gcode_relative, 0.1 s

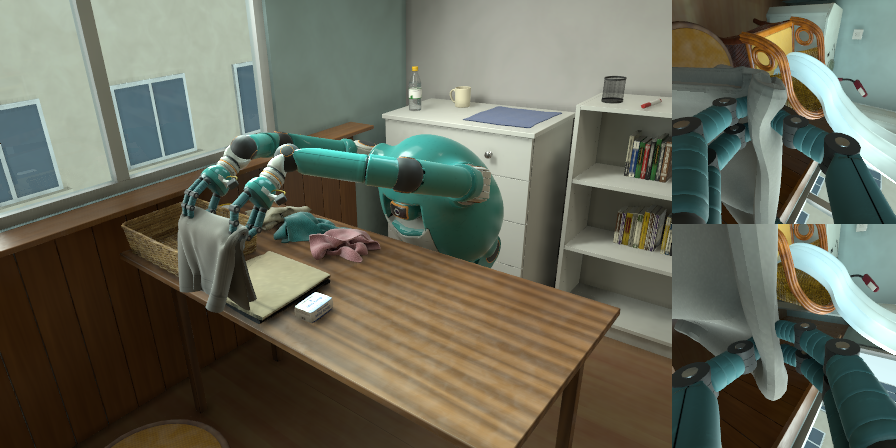R 834 -121 1039, 84 9 -53, 52 6 85, 3, tips 0 -21 143, 12 -1 146, -12 0 146. L 816 62 1040, 84 10 -53, 53 6 85, 2, tips 0 -5 142, 12 -26 145, -12 -22 146. Base. Camera 1383 1141 1557, -58 -71 -40, -75 65 -6

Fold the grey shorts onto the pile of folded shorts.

T1 G91 G1 X-0.1 Y0.0 Z-0.4 A0.0 B0.0 C0.0 S0.0
T2 G91 G1 X0.0 Y0.0 Z0.0 A0.0 B0.0 C0.0 S0.0
